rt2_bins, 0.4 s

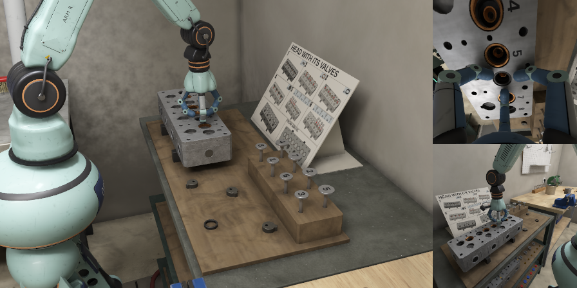R 411 105 125, 0 0 -100, 78 -62 0, 37, tips 0 -29 133, 21 12 132, -23 13 133. Base. Camera 147 -1128 681, 21 86 -45, 97 -26 -4

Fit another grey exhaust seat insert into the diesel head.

0 123 103 149 128 128 161 177 128 129 129 128 128 129 128 128 128 128 128 128
